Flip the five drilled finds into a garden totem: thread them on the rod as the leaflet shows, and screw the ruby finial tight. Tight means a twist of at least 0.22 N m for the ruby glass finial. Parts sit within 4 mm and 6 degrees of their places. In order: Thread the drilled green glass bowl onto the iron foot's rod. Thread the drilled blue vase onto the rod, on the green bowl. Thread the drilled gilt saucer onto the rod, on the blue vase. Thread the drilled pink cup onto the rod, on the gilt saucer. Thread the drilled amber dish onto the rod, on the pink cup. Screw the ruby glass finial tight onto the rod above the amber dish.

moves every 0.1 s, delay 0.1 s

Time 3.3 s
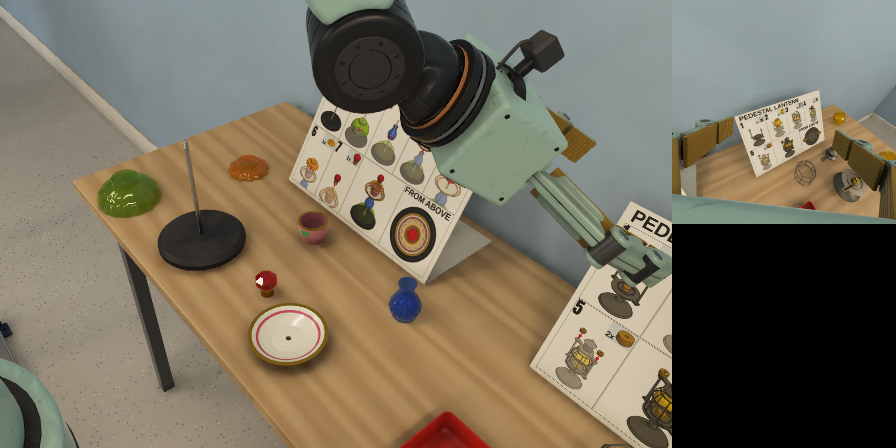C540 R572598373581557512510507401176e473437348

hold
B500497503
B500489511
B500478522
B499466533
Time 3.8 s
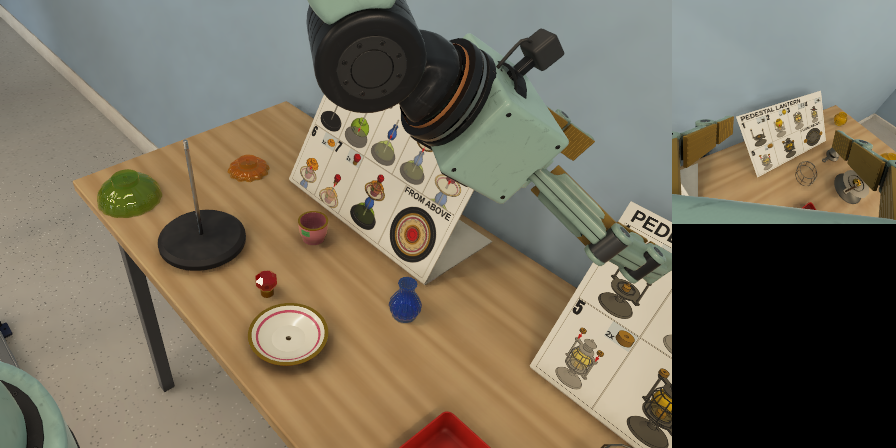C540 R573598375581557514512507401176e473437348

B498457543
B497449551
B495443556
B491439560
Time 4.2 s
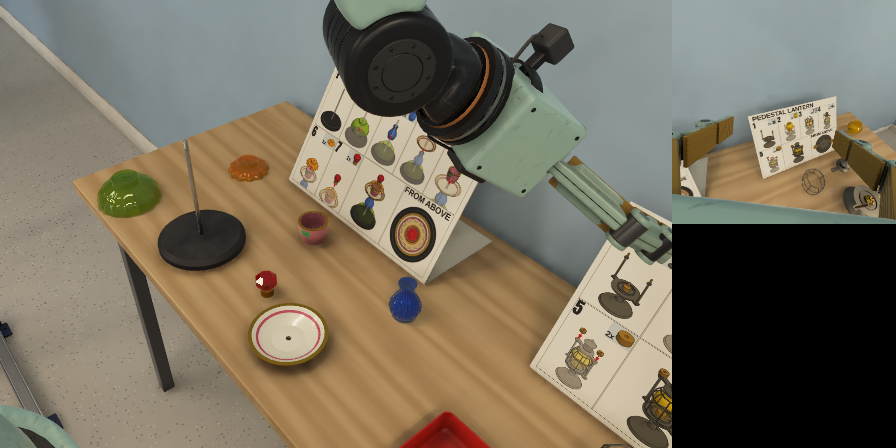C540 R575598382579557524525506403176e480437342

B488438563
B486439562
B483442560
B481447556
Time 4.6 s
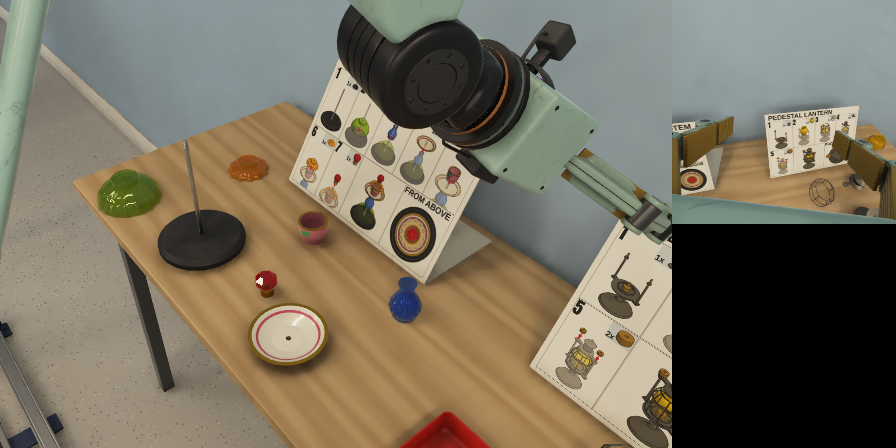C540 R574598389573557538543506410176e487437333

B482454550
B484462541
B486472531
B490482521
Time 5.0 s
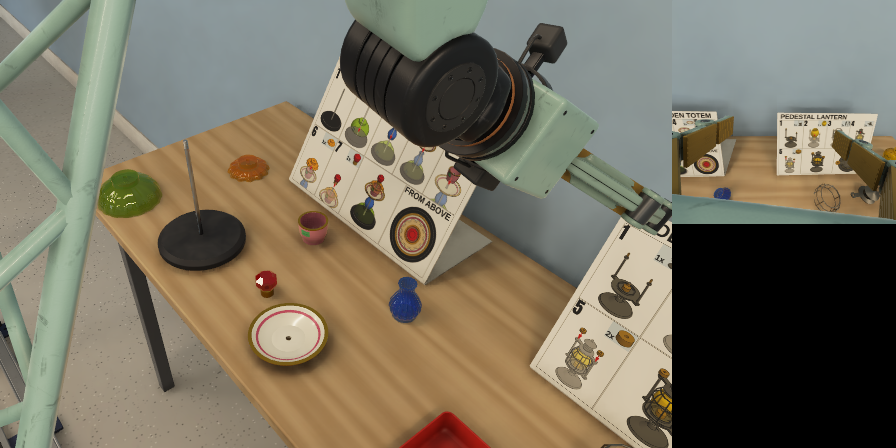C540 R569598391566557548555506417176e492437323

B496491510
hold
hold
hold
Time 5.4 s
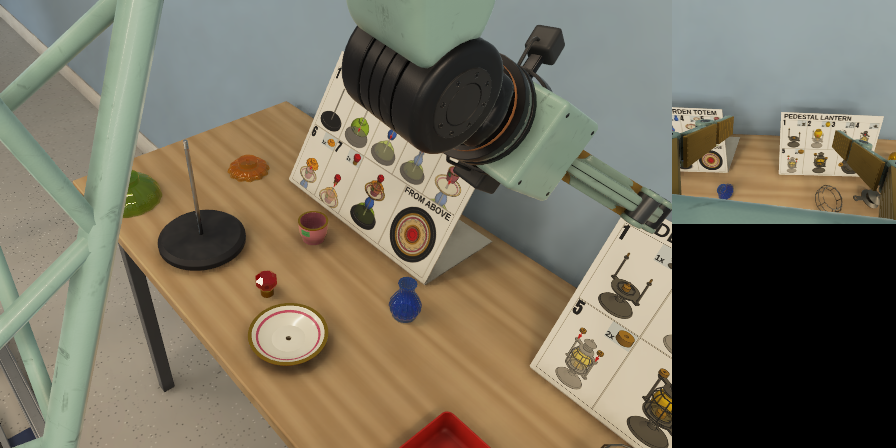C540 R568598391565557551558507419176e494437320

hold
hold
hold
hold
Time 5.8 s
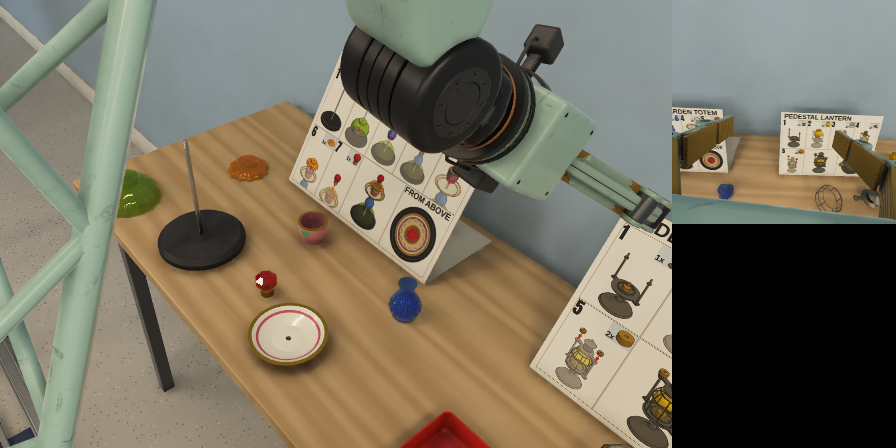C540 R568598391565557551558507419176e494437320

R495501505
R489502511499499500500
R480505521
R471507528498498501500
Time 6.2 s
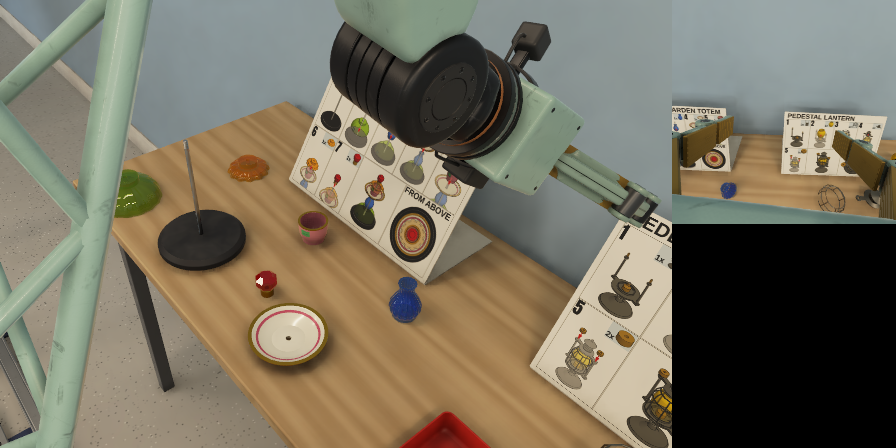C540 R565599395564557551559506419176e493437322

R464509534497496502500
R461509536497495502500
R459509537497495502500
R458509536496494503500
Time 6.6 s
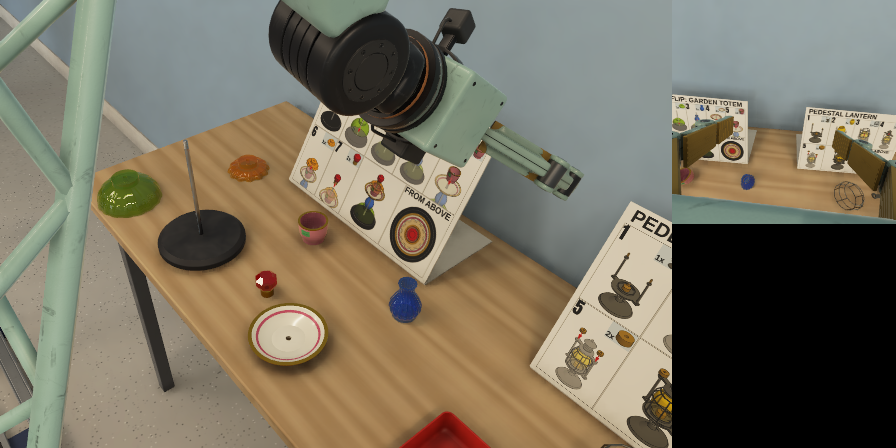C540 R549603409561560551562504422176e484439331

R458508535496493503500
R458509534496492503500
R457510534495492504500
R456508533496492504500
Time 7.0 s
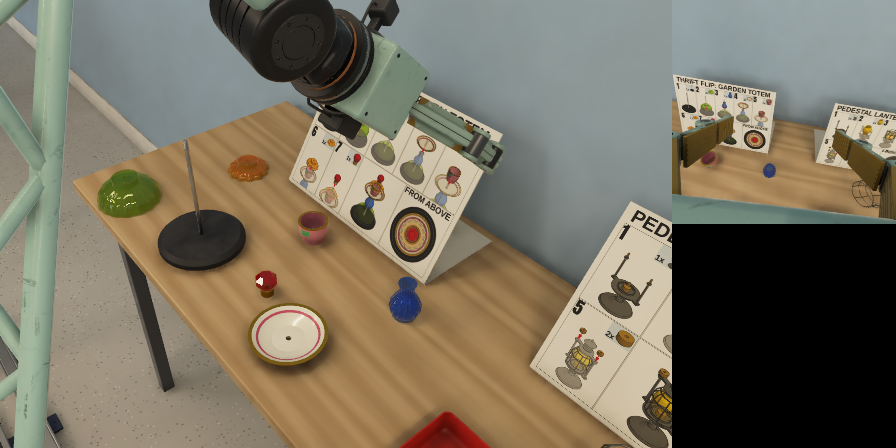C540 R530607425555566552568500427176e474441338

R455508532496491504500
R455509531496491504500
R455510530496491504500
R454509530496490504500
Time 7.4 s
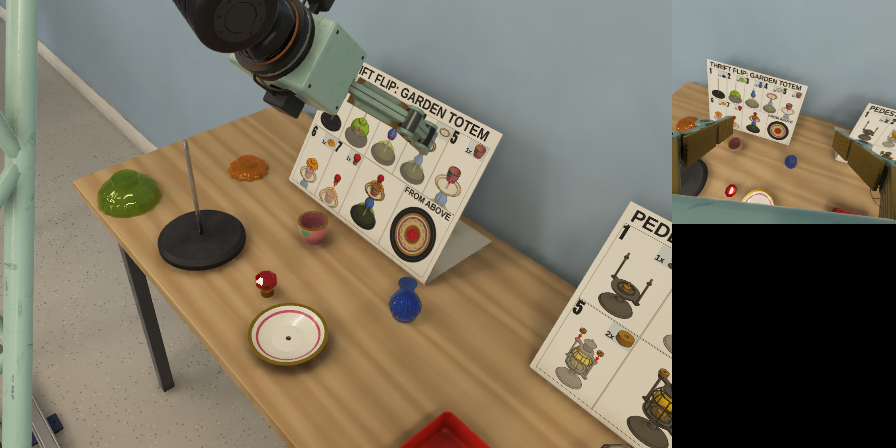C540 R510611438547571552576498435176e465443344

R453508528496490504500
R453509527496491504500
R453509526497491504500
R452509525497491504500
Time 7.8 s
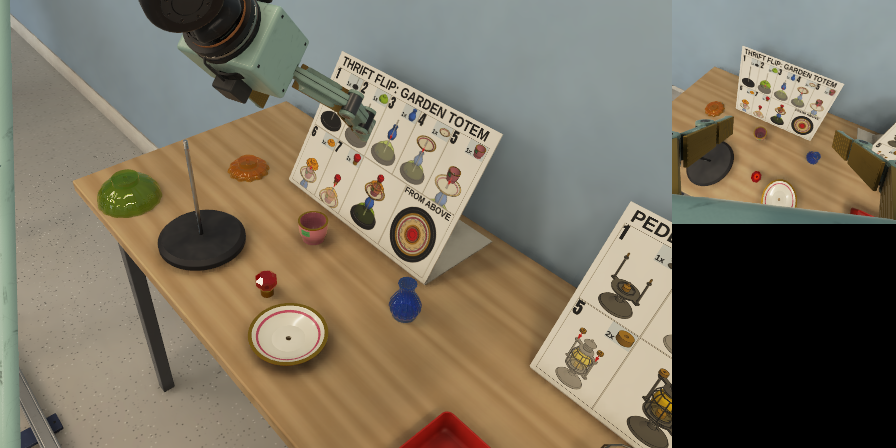C540 R489616450538577552583496445176e456446350

R451509523497491504500
R450509523497491504500
R451508522498491504500
R450508520498492504500
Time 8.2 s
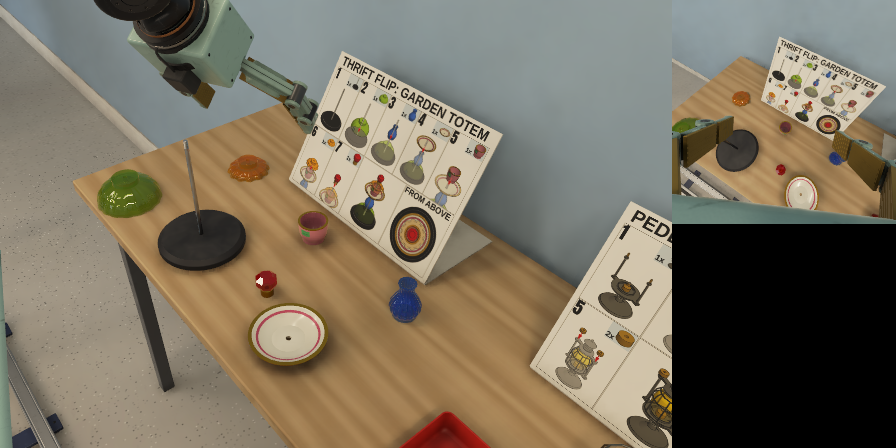C540 R467620460529581551589496455176e448450355

R449509519498493504500
R450509518499493503500
R453508515499494503500
R458507513499495503500
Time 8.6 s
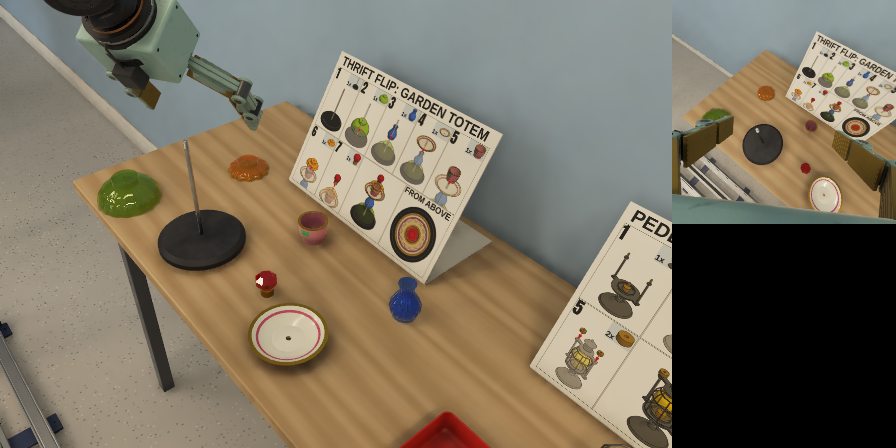C540 R444624467522583551593498463176e438454360

R466505511500496502500
R474504508500497502500
R482502506
R490501503
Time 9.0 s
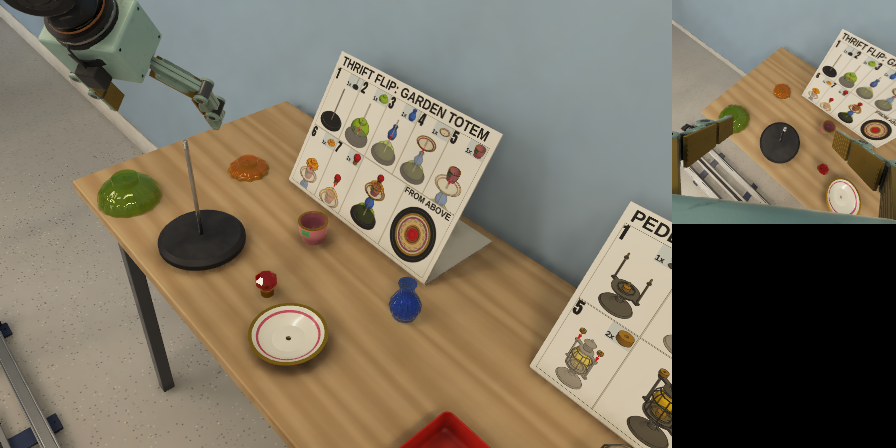C540 R430627471519584551594499467176e430458363

R495500501
hold
hold
hold
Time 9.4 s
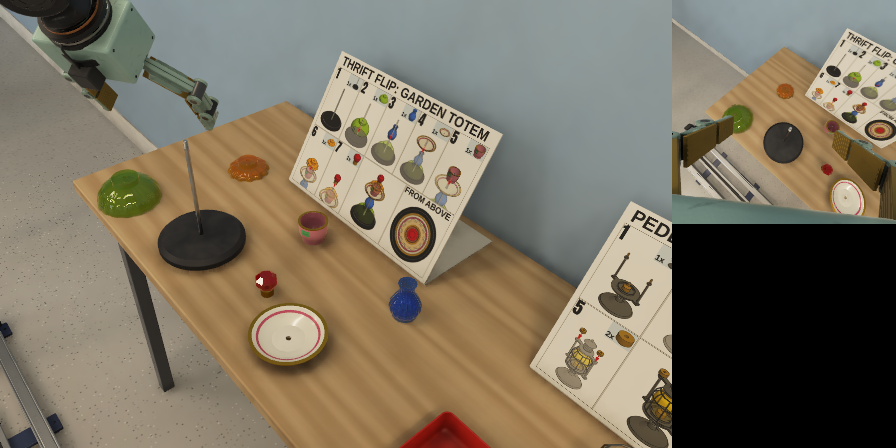C540 R428627471518584551595500468176e429459363

hold
hold
hold
R494498499
R486498498500499500496
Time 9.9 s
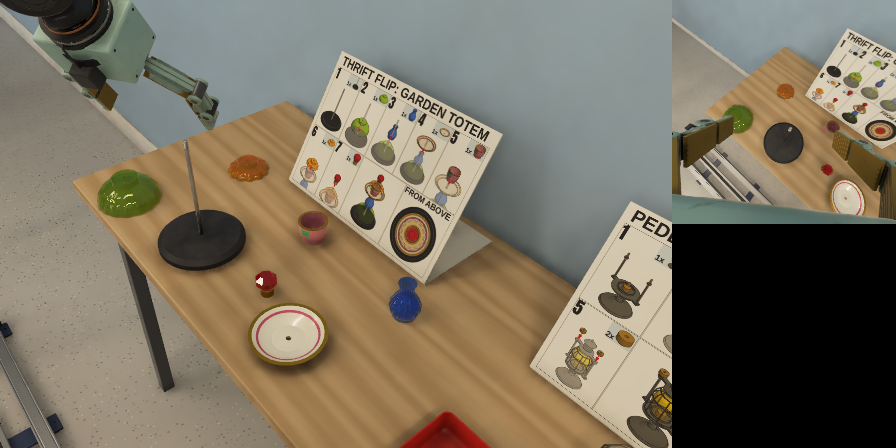C540 R428627471517584551595500468176e429459363

R473502501
R465509506500500500481
R464521516500499500500
R470531524500498500471
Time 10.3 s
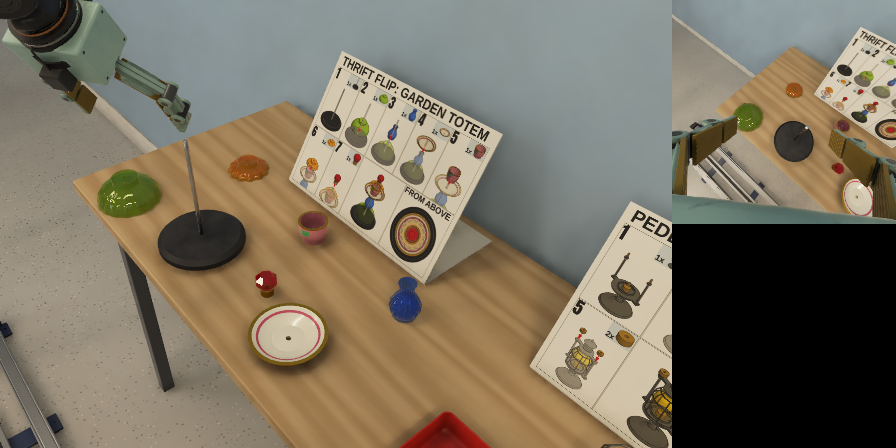C540 R415629473517584551595500468159e423460364

R477538531
R481539533501497500467
R483539534502496501500
R484539534502496501469
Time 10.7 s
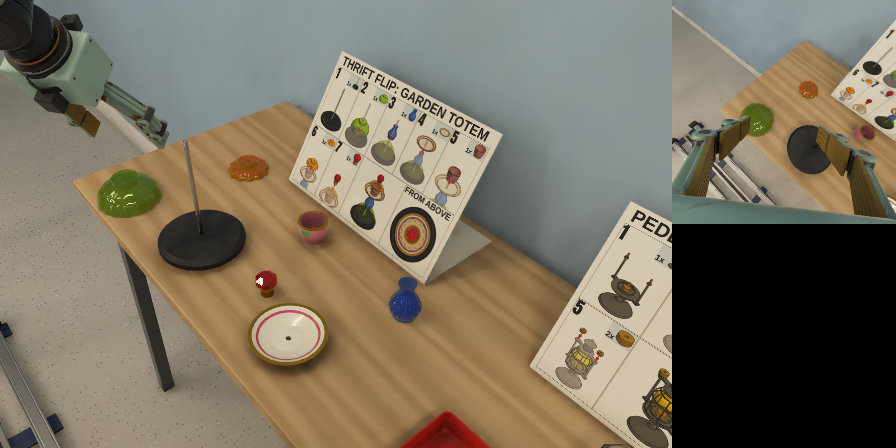C540 R405646485517585550596498471121e414475377

R483538534502497501500
R481536534502497501481
R481533532502497501500
R482528529502498501496
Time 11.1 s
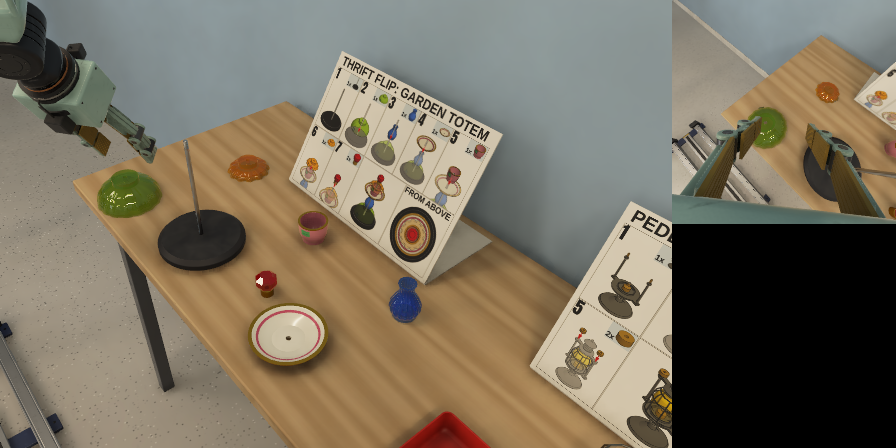C540 R397663499514585551597499474087e409493390

R485522524
R487516519
R491510513
R495506508
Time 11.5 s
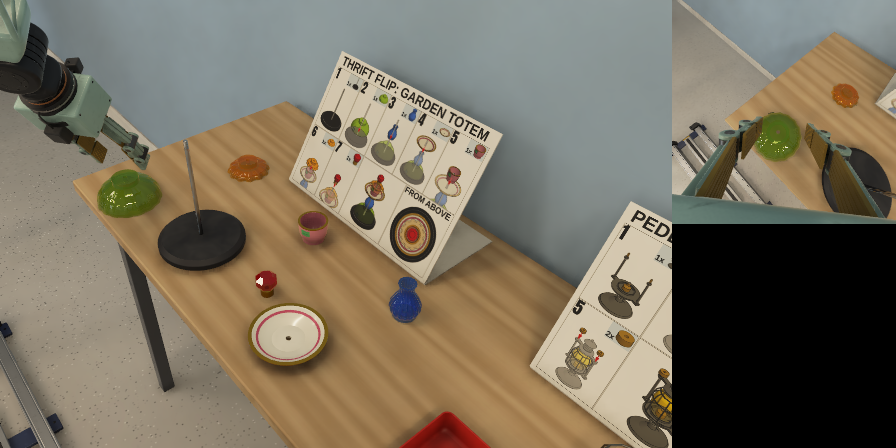C540 R391673508514585551597499475084e404507397

R498502504
R499500502
R500499501501499500500
hold
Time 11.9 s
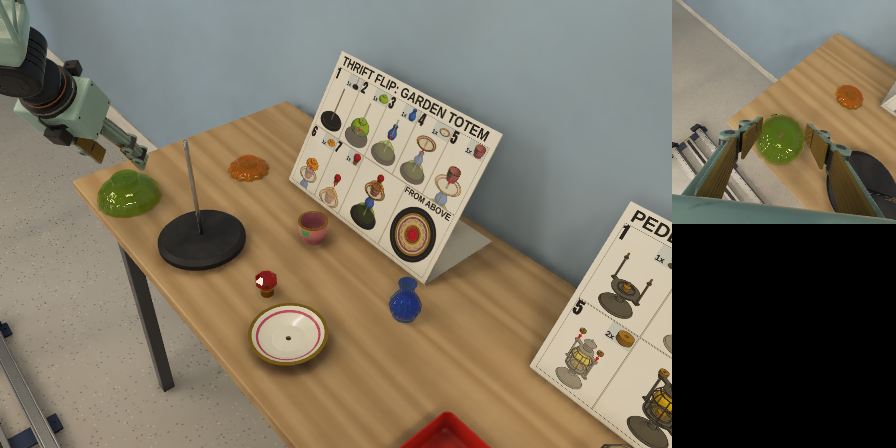C540 R390674510513584552597500476084e403509398

hold
hold
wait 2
R500504501
R499509501500500500494
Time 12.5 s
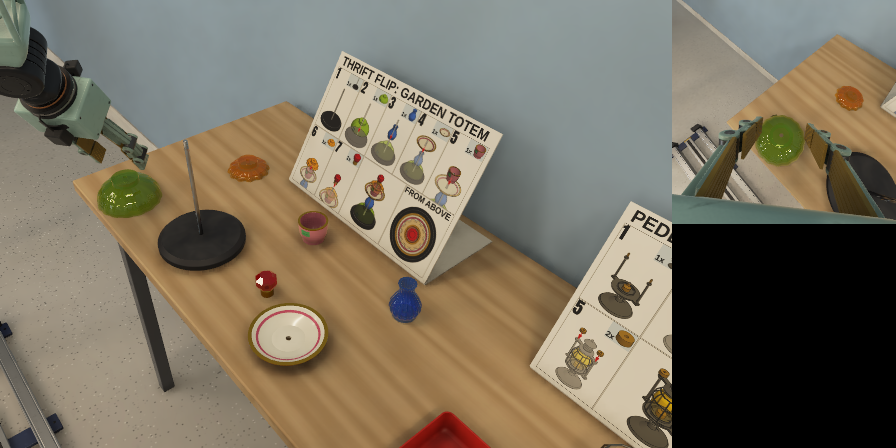C540 R390674510513584553597500476084e404509398

R499515501
R499517501
R500516501
R500513500
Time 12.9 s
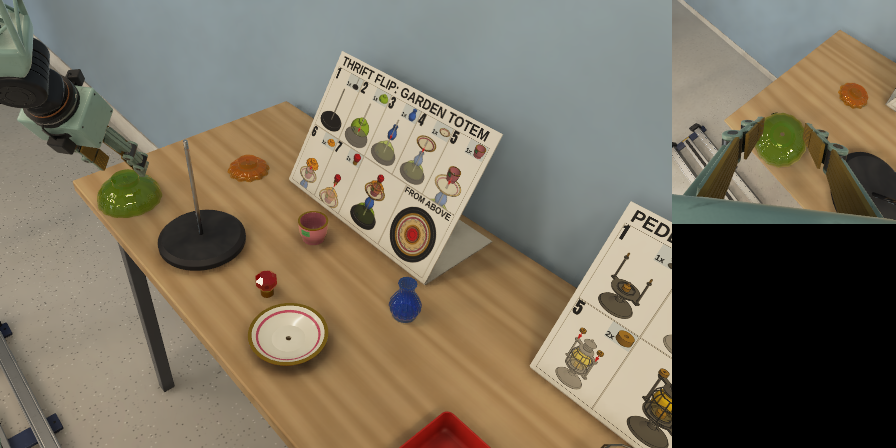C540 R389679510513584552597500476078e403513400

R499508500
R499504500
R500502500
hold
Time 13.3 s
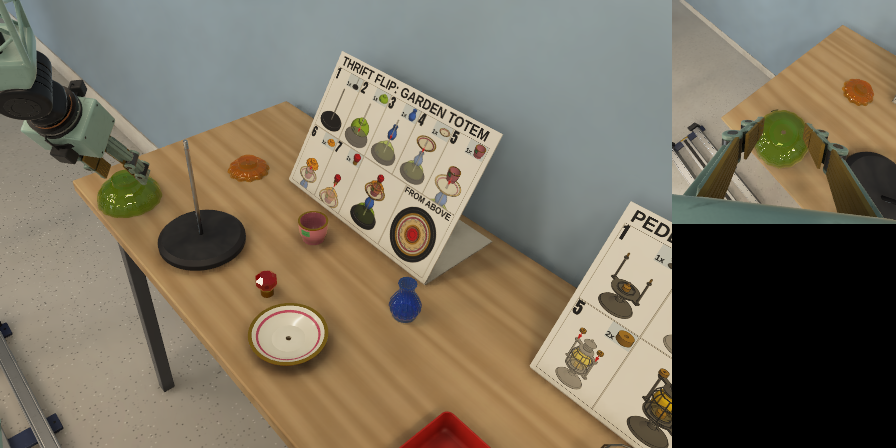C540 R389683510513584553597500476078e402516401

hold
R500500500500500500460
R500500500500500500460
R500500500500500500460
R500500500500500500460
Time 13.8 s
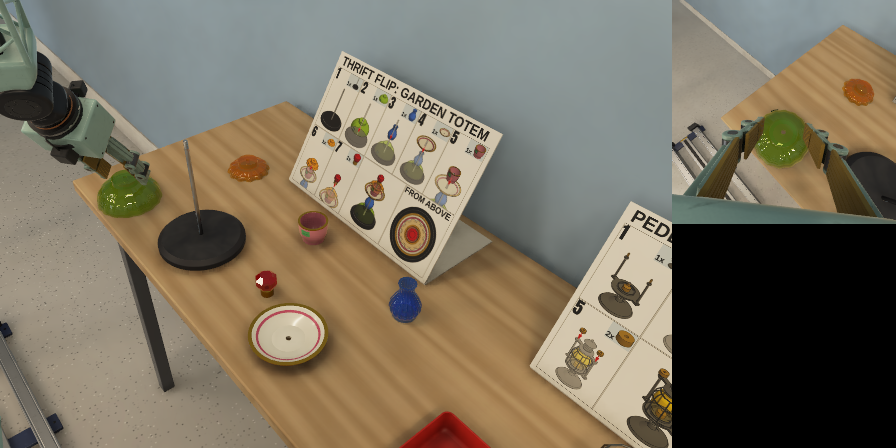C540 R389684510513584553597500476076e402517401

R500500500500500500460
R500500500500500500490
R500500500500500500490
R500500500500500500490
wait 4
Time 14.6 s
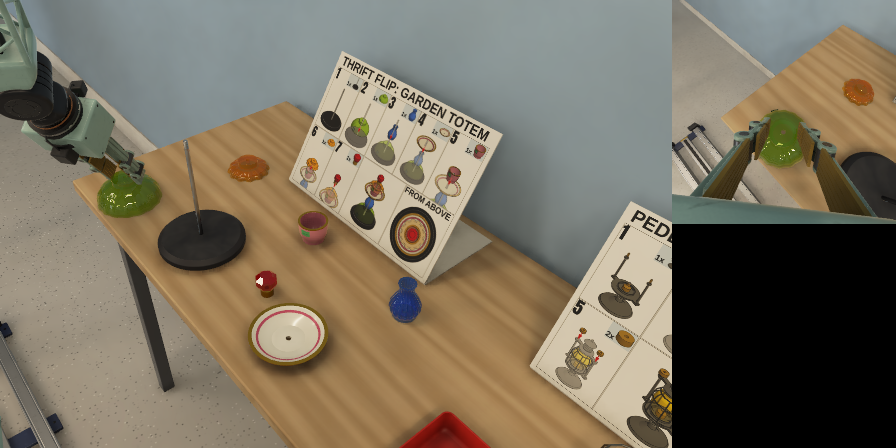C540 R389684510513584553597500476054e402517401

R502494499
R504486497
R507472493
R511460491
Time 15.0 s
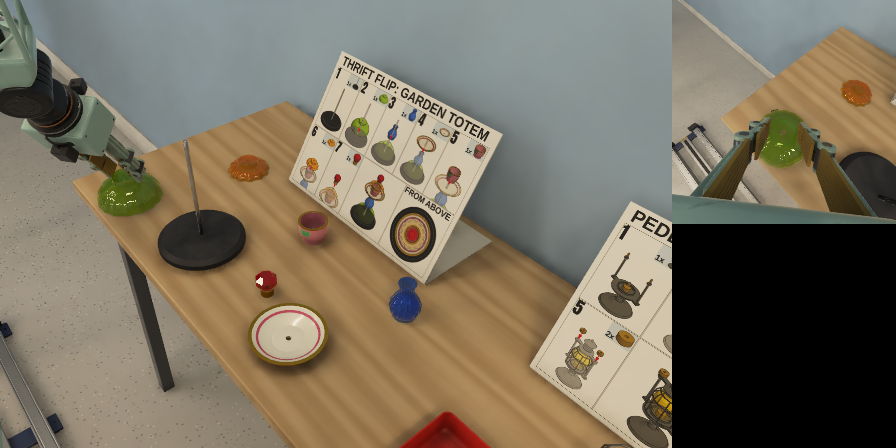C540 R390681510513584553597500476054e403514400

R514452488499501500500
R516450487499502500500
R517449486499503500500
R518450486499503499500
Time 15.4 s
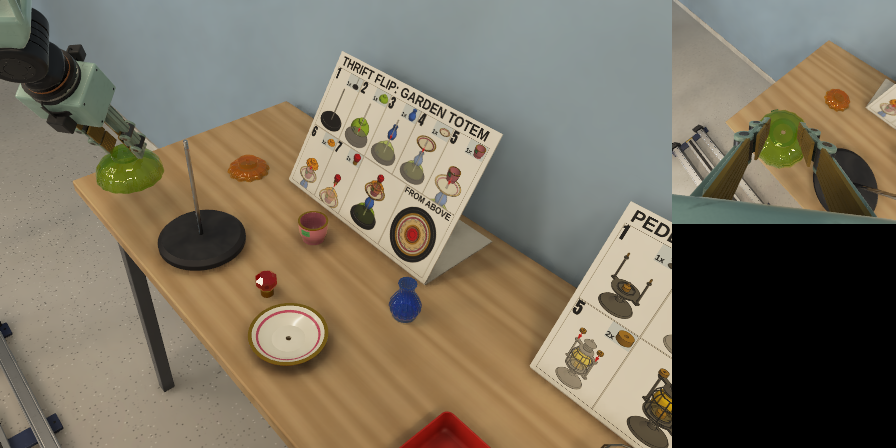C540 R395662505513584553597501476054e408497392

R519450485499503499500
R520452484499503499500
R523452482499503499500
R524454481499503500500
